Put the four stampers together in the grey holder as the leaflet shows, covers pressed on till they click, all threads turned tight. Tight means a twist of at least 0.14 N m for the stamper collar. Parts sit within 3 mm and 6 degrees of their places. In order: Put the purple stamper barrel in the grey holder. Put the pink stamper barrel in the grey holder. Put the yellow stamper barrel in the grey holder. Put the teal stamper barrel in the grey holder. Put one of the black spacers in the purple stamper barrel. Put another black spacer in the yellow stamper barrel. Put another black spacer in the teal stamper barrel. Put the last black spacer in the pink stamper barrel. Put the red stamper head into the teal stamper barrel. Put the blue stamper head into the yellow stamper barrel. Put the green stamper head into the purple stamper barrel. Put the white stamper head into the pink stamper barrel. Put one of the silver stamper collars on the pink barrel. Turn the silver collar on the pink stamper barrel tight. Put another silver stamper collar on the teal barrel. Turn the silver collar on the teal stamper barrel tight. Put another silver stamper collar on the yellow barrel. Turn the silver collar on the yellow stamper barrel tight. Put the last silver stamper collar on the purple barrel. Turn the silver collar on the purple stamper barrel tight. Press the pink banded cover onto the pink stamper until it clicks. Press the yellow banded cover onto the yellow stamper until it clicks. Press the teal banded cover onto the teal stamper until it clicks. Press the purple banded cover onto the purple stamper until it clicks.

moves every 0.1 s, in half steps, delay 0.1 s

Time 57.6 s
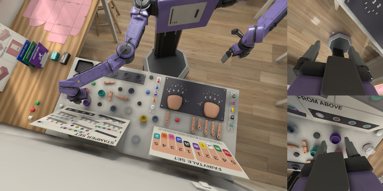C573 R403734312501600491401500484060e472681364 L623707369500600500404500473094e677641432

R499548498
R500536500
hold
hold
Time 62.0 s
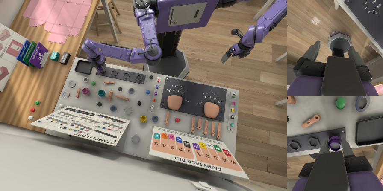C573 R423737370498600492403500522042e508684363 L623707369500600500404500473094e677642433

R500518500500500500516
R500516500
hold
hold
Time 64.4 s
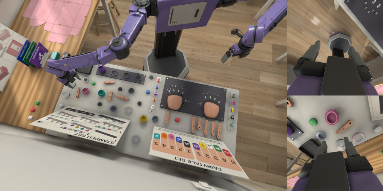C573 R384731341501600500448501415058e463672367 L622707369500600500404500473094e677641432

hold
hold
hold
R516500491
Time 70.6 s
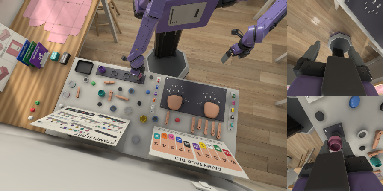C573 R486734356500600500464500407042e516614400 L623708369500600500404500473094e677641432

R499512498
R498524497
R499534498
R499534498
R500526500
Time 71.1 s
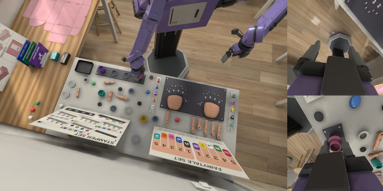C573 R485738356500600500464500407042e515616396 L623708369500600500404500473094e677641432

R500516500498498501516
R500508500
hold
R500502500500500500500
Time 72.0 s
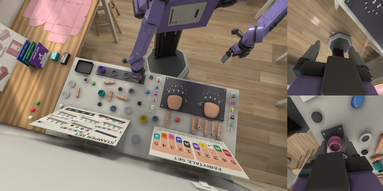C573 R485740356500600500464500407058e514617395 L623708369500600500404500473094e677641432

R504436473500538500500e529490536
R509436446500548500500e521496520
R514454408500554500500e504512485
R515474378501558502500e497530453
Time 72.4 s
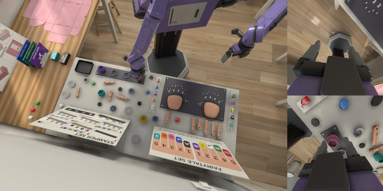C573 R487730349500600499443500418058e518616399 L623707369500600500404500473094e677641432

R516490358502560499500e500550430
R518496349500560500500e509566421
R519498348500560500500e512576419
R519498348498560501500e508584419
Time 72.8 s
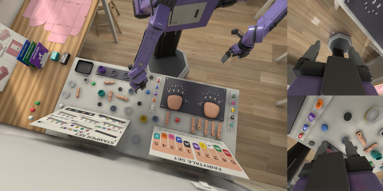C573 R489729329500600501422500437058e518622390 L623707369500600500404500473094e677641432

R519500348498558501500e498592419
R518500347497558499500e484598421
R517500348497558499500
R515502356497558499500e468622425
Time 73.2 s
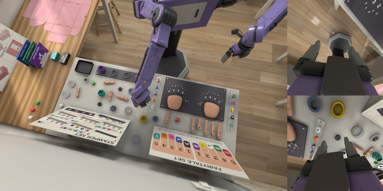C573 R492729302500600501405500469058e517640374 L623708369500600500404500473094e677641433

R513512389497552499500e475612442
R511524427497542499500e484592460
R508524463497526499500e495558479
hold
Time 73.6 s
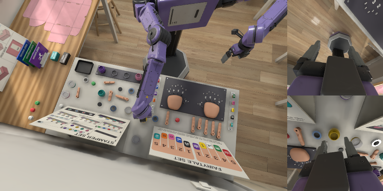C573 R494731287500600501400500494058e514656366 L623708369500600500404500473094e677641432

hold
hold
hold
R501516497500500500500
R501532494e503532493
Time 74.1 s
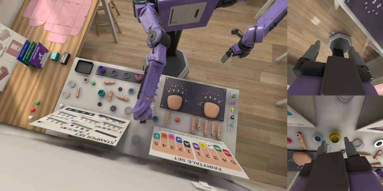C573 R494732287500600500400500496058e514657366 L623708369500600500404500473094e677641432

R499550496
R501554497
R500548500
R500534500
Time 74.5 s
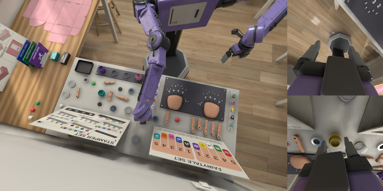C573 R494739286500600500400500496058e514663365 L623708369500600500404500473094e677641432

R500518500
hold
hold
R500500500500500500460
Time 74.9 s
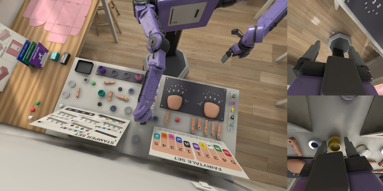C573 R494742286500600500400500496058e514664364 L623707369500600500404500473094e677641432

R500500500500500500460
R500500500500500500460
R500500500500500500490
R500500500500500500490
R500500500500500500490
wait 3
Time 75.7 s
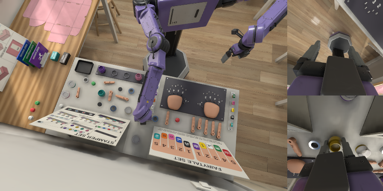C573 R494742286500600500400500496042e514664364 L623707369500600500404500473094e677641432

hold
R498480504 L521500502500492500500
R494464512 L542500505500484500500
R482450537 L557500509500478500500
R468454566 L561500511500476500500
R452466596 L543500509
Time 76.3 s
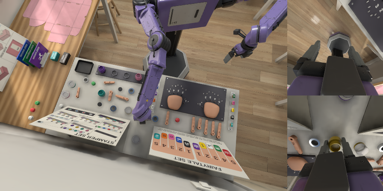C573 R492737289500600500400500496042e517658367 L629707370499600500406499465094e680645437

R440480617e541418545
R432488627e525414546 L508500502502496499500
R429494634e505410545
R430496635e485406545
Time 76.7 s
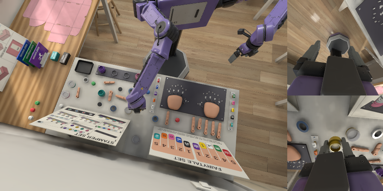C573 R485734303500600499400500496042e522648372 L633708371499600500408499460094e681646439

R430496635503498501500e476414543
R429496634e471424539
R425496631
R419496629
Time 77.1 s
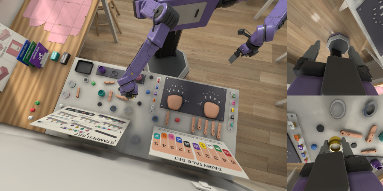C573 R472733327500600499400500496042e519631381 L633708371500600500409500459094e681646439

R415496627
R412496623e447452525
R411496622e445460519
R409496618e441464516
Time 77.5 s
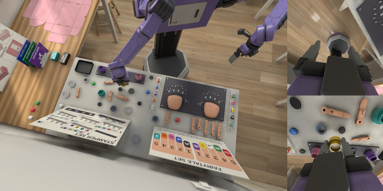C573 R459732346500600499400500496042e511624385 L633708371500600500409500459094e681646439

R415498612
R432506588
R453516562501498502500
R474516533
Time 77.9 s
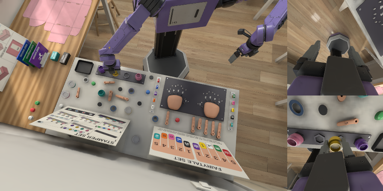C573 R447732363500600500400500495042e502620386 L633707371500600500409500459094e681646439

hold
R495504506
L500500500
hold
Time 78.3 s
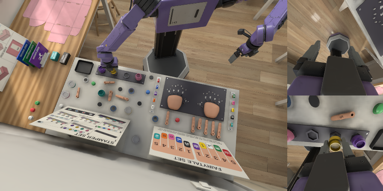C573 R444734365500600500400500495042e501620386 L633708371500600500409500459094e681646439

hold
hold
R501510497
R502518496
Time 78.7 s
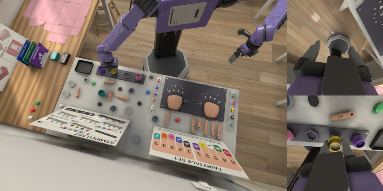C573 R444734365500600500400500495042e501620386 L633708371500600500409500459094e681646439

R502528496
R501530497
R500526500
R500518500500500500516
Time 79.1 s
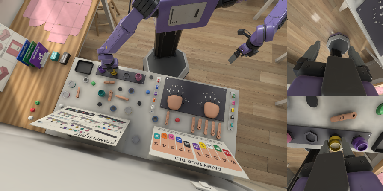C573 R444738365500600500400500494042e499622383 L633707371500600500409500459094e681646439

hold
hold
hold
hold
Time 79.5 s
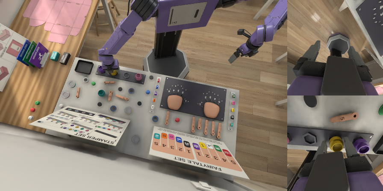C573 R444740365500600500400500495058e498623382 L633708370500600501409500459094e681646439

hold
hold
R500500500500500500490
hold
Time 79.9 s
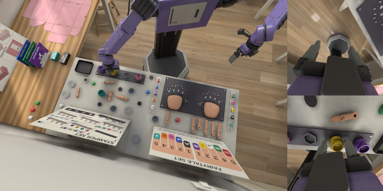C573 R444740365500600500400500495048e498623382 L633708371500600500409500459094e681646439

hold
hold
R500500500500500500493
hold
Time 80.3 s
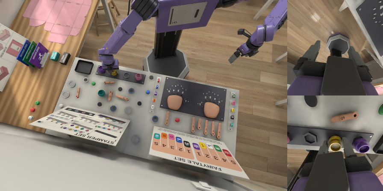C573 R444740365500600500400500495043e498623383 L633708371500600500409500459094e681646439

hold
hold
R500500500500500500515
hold
hold
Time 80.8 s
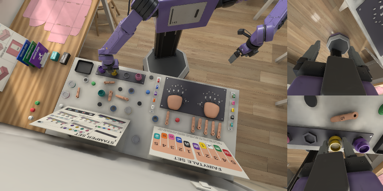C573 R444740365500600500400500495058e498623383 L633708371500600500409500459094e681646439

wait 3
R499482498500486500500e496486515
R495462493500470500500e500478524
R489444476500452500500e509482520
R477440455500440500503e517498503
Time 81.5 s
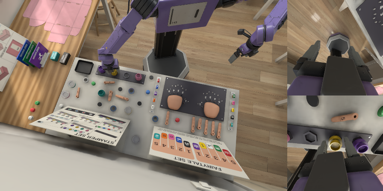C573 R444737364500600500401500486058e498620385 L633708370500600500409500459094e681646439

R462452427500434500500e510524476
R450470403500432500500e499550452
R441484385500432500500e487568436
R437494376500430500500e475578432
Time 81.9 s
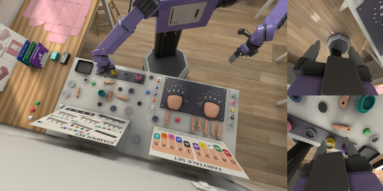C573 R439730355500600500410500456061e500623382 L633708371500600500409500459094e681646439

R438498375500430500500e463580436
R441502383500432500500e459582443
R455512410500438500500e465570456
R469520441497446499500e471552472
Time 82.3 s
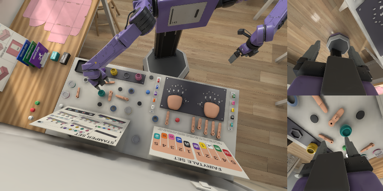C573 R429729334500600501436501423061e493639370 L633708371500600500409500459094e681646439

R486520469497464499500e483528485
R494512487
R498504497498492501500
hold
